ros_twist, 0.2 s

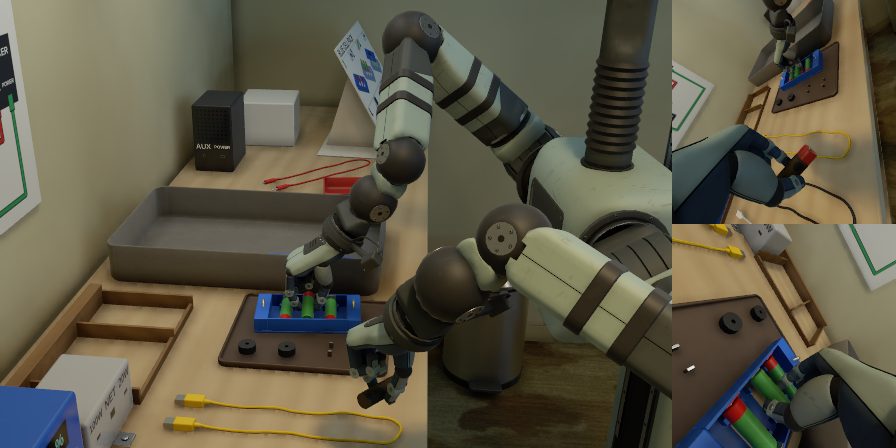R 458 -62 33, -2 -10 -100, 100 -7 -1, 5, tips 13 27 104, 14 52 105, 5 38 53, -9 36 47. L 380 267 111, 0 0 -100, -64 77 0, 5, tips 13 -27 104, 13 -52 105, 5 -38 53, -8 -37 47. Base. Camera 470 987 630, -5 -91 -40, -100 5 1

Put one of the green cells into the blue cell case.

right_twist: {linear: {x: -0.002, y: -0.006, z: -0.027}, angular: {x: 0.31, y: -0.05, z: 0.00}}
right_gripper: {position: 0.000}
right_thumb: {thumb_x: 0.000, thumb_y: 0.000, thumb_z: 0.000}
right_index: {index_x: 0.000, index_y: 0.000, index_z: 0.000}
right_middle: {middle_x: 0.000, middle_y: 0.000, middle_z: 0.000}
right_ring: {ring_x: 0.000, ring_y: 0.000, ring_z: 0.000}
left_twist: {linear: {x: 0.000, y: 0.000, z: 0.000}, angular: {x: 0.00, y: 0.00, z: 0.00}}
left_gripper: {position: 0.000}
left_thumb: {thumb_x: 0.000, thumb_y: 0.000, thumb_z: 0.000}
left_index: {index_x: 0.000, index_y: 0.000, index_z: 0.000}
left_middle: {middle_x: 0.000, middle_y: 0.000, middle_z: 0.000}
left_ring: {ring_x: 0.000, ring_y: 0.000, ring_z: 0.000}
cmd_vel: {linear: {x: 0.000, y: 0.000}, angular: {z: 0.00}}
